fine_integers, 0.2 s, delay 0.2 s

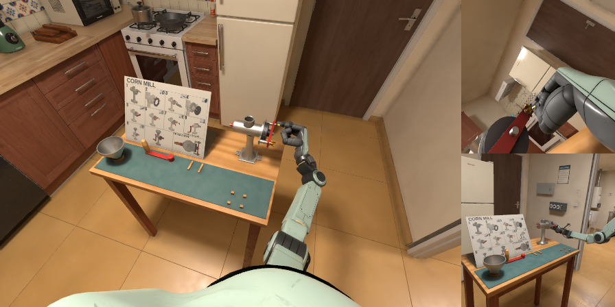R 776 214 155, 6 98 18, 97 -10 23, 0, tips 27 53 97, 23 57 149, 8 53 89, -14 49 80. Base. Head 31 49. Camera 97 41 739, 56 34 -75, 52 -85 0
77611,21362,15543,-10188,-12048,-15209,0,2729,5318,9655,2315,5749,14872,769,5280,8930,-1369,4855,7956,0,0,0,5490,8514

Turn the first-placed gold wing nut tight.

76752,21155,14928,-10313,-11951,-15097,0,2730,5259,9622,2263,5809,14877,771,5279,8920,-1371,4855,7946,0,0,1,5467,8517
